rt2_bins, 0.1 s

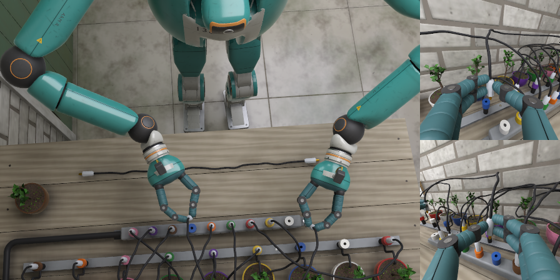R 586 -121 147, 91 40 -8, 40 -91 -5, 5, tips 0 -11 144, 12 11 147, -12 11 146. L 630 171 156, 88 -43 -18, -44 -90 0, 5, tips 0 12 144, 12 -9 146, -12 -10 146. Base. Camera 706 -79 1221, -27 2 -96, 8 100 0

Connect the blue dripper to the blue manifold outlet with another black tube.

0 131 129 116 122 123 108 255 128 130 126 128 126 126 128 126 126 135 125 117 127 117 139 255 128 129 129 128 127 129 128 127 129 128 128 128
